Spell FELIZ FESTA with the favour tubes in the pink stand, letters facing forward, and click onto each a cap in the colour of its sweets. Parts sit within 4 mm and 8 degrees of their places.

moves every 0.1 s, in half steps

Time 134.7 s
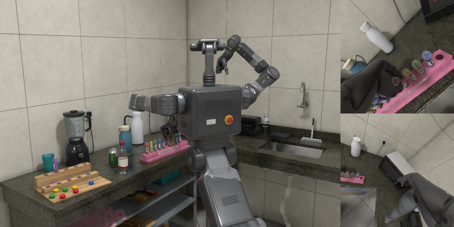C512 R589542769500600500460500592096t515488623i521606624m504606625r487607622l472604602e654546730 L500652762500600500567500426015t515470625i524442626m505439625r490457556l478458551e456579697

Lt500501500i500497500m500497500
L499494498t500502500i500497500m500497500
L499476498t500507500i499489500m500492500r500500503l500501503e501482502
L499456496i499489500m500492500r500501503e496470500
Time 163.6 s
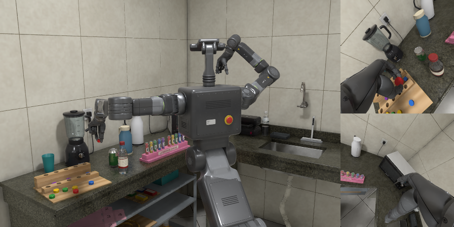C512 R589542768500600500460500592096t515488623i521606624m504606625r487607622l472604602e654546730 L412620655499600499552500415019t515470624i524437625m507436625r490457556l478458551e451562562

L577498611501502497500t501484495i499508498e423516561
L579500611501502497500
L580502608502502499500
L582506607
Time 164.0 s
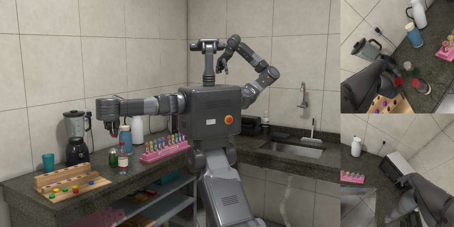C512 R589542768500600500460500592096t515488623i521606624m504606625r487607622l472604602e654546730 L428620677500600500551500414018t515470624i524437625m506436625r489457556l478458551e435565577

L584508606500502500500
L584510606500502500500
L584512606500502500500t502485496
L585518604500502500500
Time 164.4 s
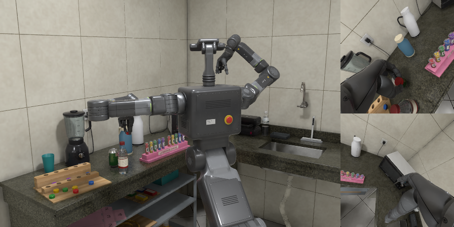C512 R589542769500600500460500592096t515488623i521606624m504606625r487607622l472604602e654546730 L444622698499600500550500413018t515470624i524437625m506436625r489457556l478458551e420572606

L586524601e476536667
L584532596500502500500e494532657
L574542582t501486496i498507498m500507498
L561552566500502500500
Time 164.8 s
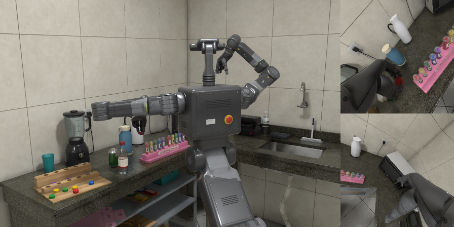C512 R589542769500600500460500592096t515488623i521606624m504606625r487607622l472604602e654546730 L461629717500600500549500413018t515470624i524437625m506436625r489457556l478458551e418579637

L538550541t501487496
L519542520502502499500i499507498
L506524504
hold
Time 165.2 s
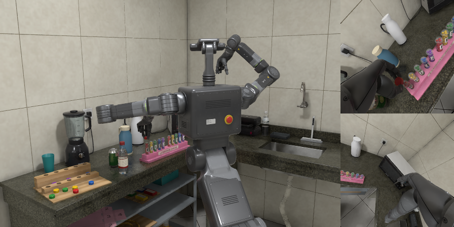C512 R589542769500600500460500592096t515488623i521606624m504606625r487607622l472604602e654546730 L466637723500600500548500412019t515470624i524437625m506436625r489457556l478458551e421585646

hold
Lt500488497i499506498m500506497
L498498501
L498504501
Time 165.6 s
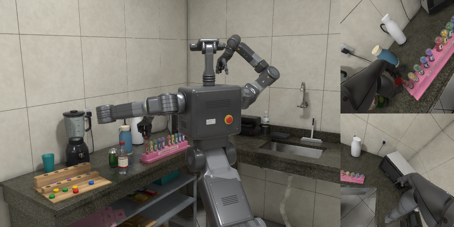C512 R589542769500600500460500592096t515488623i521606624m504606625r487607622l472604602e654546730 L466637723500600500548500412019t515471624i524437625m506436625r489457556l478458551e421585646

L497516499
L499524496t501486496m500507498
L499526498
L499522498
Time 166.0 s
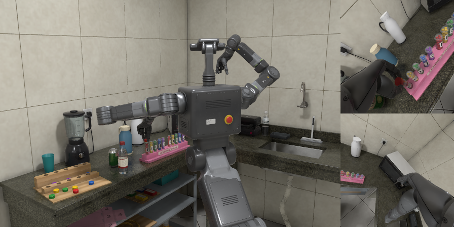C512 R589542769500600500460500592096t515488623i521606624m504606625r487607622l472604602e654546730 L466641723500600500548500412019t515470624i524437625m506436625r489457556l478458551e421587645

L500520500
L499514498
hold
hold
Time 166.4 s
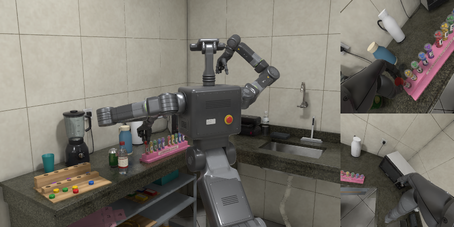C512 R589542769500600500460500592096t515488623i521606624m504606625r487607622l472604602e654546730 L466645723500600500548500412019t515470624i524437625m506436625r489457556l478458551e421588645

hold
L500498500
hold
L499500498
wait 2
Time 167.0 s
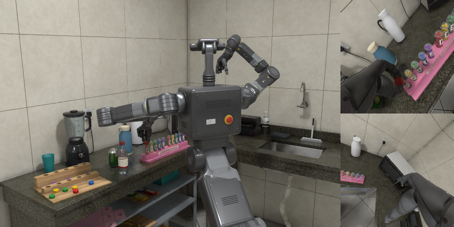C512 R589542769500600500460500592096t515488623i521606624m504606625r487607622l472604602e654546730 L466645723500600500548500412019t515470624i524437625m506436625r489457556l478458551e421588645

hold
Lt501493498i499503499m500503498
L502500499t500501500i500501500m500501500
Li500499500m500499500
Lt500501500i500498500m500498500
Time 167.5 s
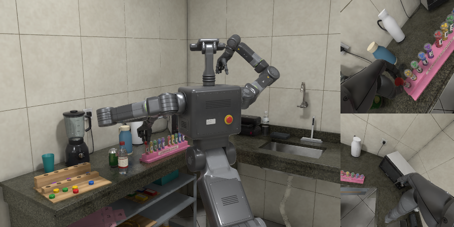C512 R589542769500600500460500592096t515488623i521606624m504606625r487607622l472604602e654546730 L466645723500600500548500412022t515473624i524437625m506435625r489457556l478458551e421589645

L499500498t500501500i500497500m500497500
L497498499t500502500i500497500m500497500
L490482497t500503500
L485468495i500498500r500502504l501502504
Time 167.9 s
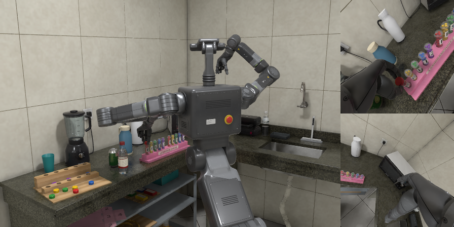C512 R589542769500600500460500592096t515488623i521606624m504606625r487607622l472604602e654546730 L465644723500600500548500412027t514474624i524433625m506432625r489457556l478458551e421588645

L487472494i500498500m500499500r500501504l500501503
Lr500502507l501502506
Lr500501504l500501503
L500498500r500500503l500500503
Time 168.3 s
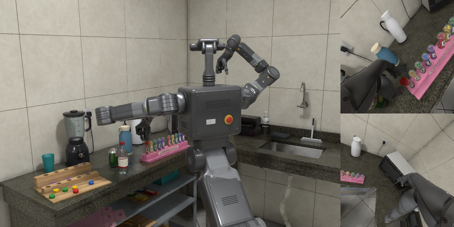C512 R589542769500600500460500592096t515488623i521606624m504606625r487607622l472604602e654546730 L464641722500600500548500412029t514475624i524431625m506431625r490459562l478461556e420586643

Lr500500502l500500502
Lt501495500i500505500m500505500r500501503l501501503
Ll501501502
Li500505500m500505500
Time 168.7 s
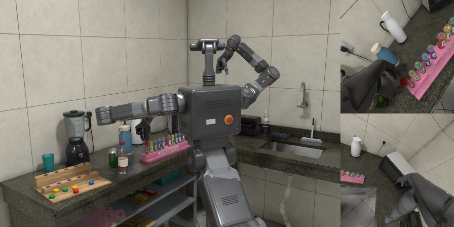C512 R589542769500600500460500592096t515488623i521606624m504606625r487607622l472604602e654546730 L464641722500600500548500412021t515471624i524435625m506435625r490460565l478461559e420586643

Lt500496500i500505500m500505500
Li500505500m500505500
Lt500497500i500505500m500505500
Lt500496500i500505500m500505500
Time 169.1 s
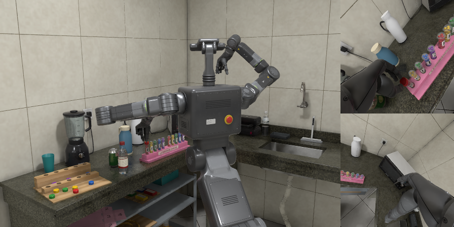C512 R589542769500600500460500592096t515488623i521606624m504606625r487607622l472604602e654546730 L464641722500600500548500412012t515468624i524441625m506441626r490460566l478461560e420586643

Lt500496500i500505500m500505500
Lt500496500i500505500m500505500
Lt500496500i499506500m500506500
Lt500496500
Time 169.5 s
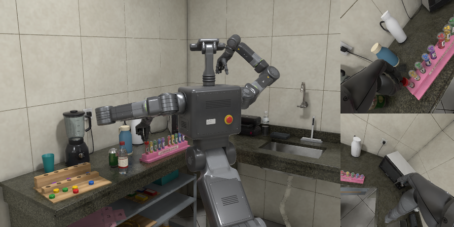C512 R589542769500600500460500592096t515488623i521606624m504606625r487607622l472604602e654546730 L464641722500600500548500412002t515464624i524447626m506447626r490460566l478461560e420586643

Lt500496500
L500502500t500496500
L500508500t500496500e499496503
L499514498t500494498i499504499m500504498
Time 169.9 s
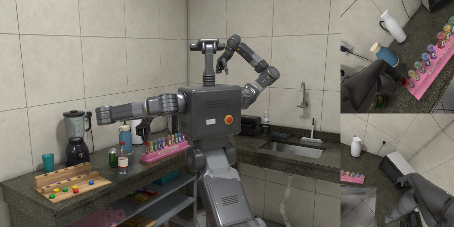C512 R589542769500600500460500592096t515488623i521606624m504606625r487607622l472604602e654546730 L464641722500600500548500412000t515459625i523449626m506449626r490460566l478461560e420586643

L501520497t502483493i498509496m499509495r500499498l501499498
L500528494t503475488i497514494m499512493r500500497
L499532492t504471485i496514493m499513492l501500497
L497534493t504473486r500500497l501500497
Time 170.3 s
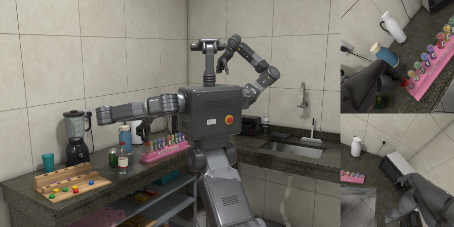C512 R590542768500600500460500592096t515488623i521606624m504606625r487607622l472604602e654546730 L464642722500600502548502412000t515452622i524456623m504453623r490460563l479461557e420587643

Li495507496r500500497
Lt504479489r500500497l500500498
Li497507496r500499497l500500498
Li499509496l500500498
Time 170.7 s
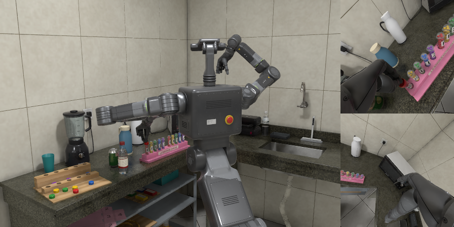C512 R590542768500600500460500592096t515488623i521606624m504606625r487607622l472604602e654546730 L464643723500600502548502412000t514451621i522456623m504453623r490459559l479461554e420587643

L497526493r500500498
L498510494t503490495i498501499m501503497r500500501l500500501
L497492499t501510501i502485503m501489501r500501504l501501502
L501488504497500499500t501522503i502477502m501479502l500500505
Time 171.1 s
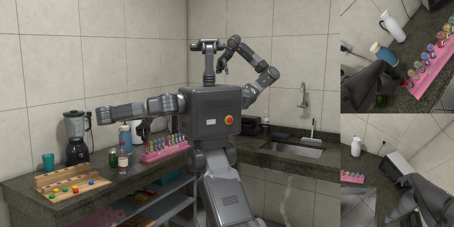C512 R589542769500600500460500592096t515488623i521606624m504606625r487607622l472604602e654546730 L464642722500600500548500412000t515450619i523451623m505449622r490460561l479461555e420586643

L509488507t501524504i502480502m501482502l500500504
Lt500525505i501488501m501484503r500500502
L504496500i500493500r500500502l500500502
Lr500500502
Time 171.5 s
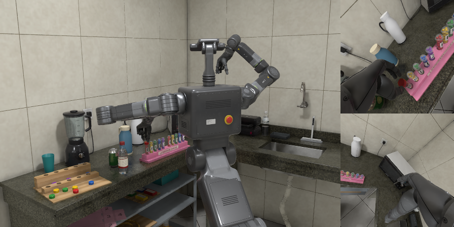C512 R589542769500600500460500592096t515488623i521606624m504606625r487607622l472604602e654546730 L465641723500600500548500412029t515476624i524432625m506430625r490460564l478461559e421586645

Lr500500502
hold
Lr500499501
Ll501500500
L499500498
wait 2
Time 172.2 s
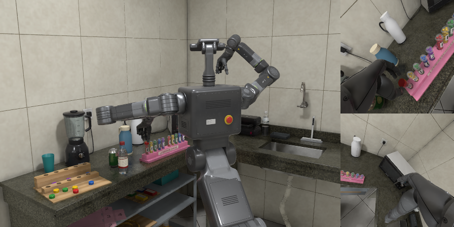C512 R589542769500600500460500592096t515488623i521606624m504606625r487607622l472604602e654546730 L465641723500600500548500412032t515477624i524430625m506430626r490460566l479461559e421586645

L499510498
L501520497
L501524497
L499518498
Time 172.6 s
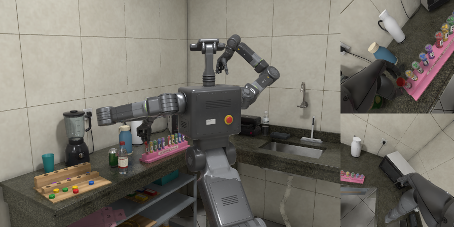C512 R589542769500600500460500592096t515488623i521606624m504606625r487607622l472604602e654546730 L465644723500600500548500412032t515477624i524430625m506430626r490460566l479461559e421588645

L499510498
hold
hold
hold
Lt500495500i500504500m500506500
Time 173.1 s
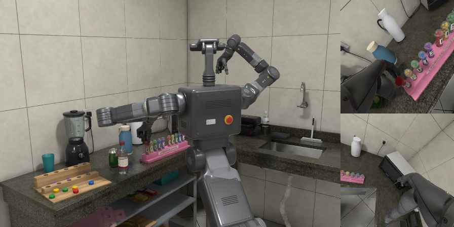C512 R589542769500600500460500592096t515488623i521606624m504606625r487607622l472604602e654546730 L465646723500600500548500412031t515477624i524430625m506430626r490460566l479461559e421589645

hold
Lt500495500i500504500m500506500
Lt500495500i500504500m500503500
Lt500501500i500504500
Lt501495498i499501499m500504498
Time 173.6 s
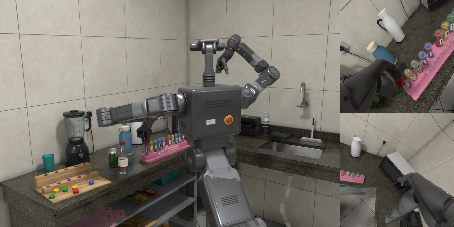C512 R589542769500600500460500592096t515488623i521606624m504606625r487607622l472604602e654546730 L465646723500600500548500412022t515472625i524435625m506436626r490460566l479461559e421589645

Lt502485495i499505498m500508496r500500498l500500498
Lt502477493i498508498m500510496r500500497
L500496500i499509498l501500497
L498488501t501479493i498510497m499510496r500500497
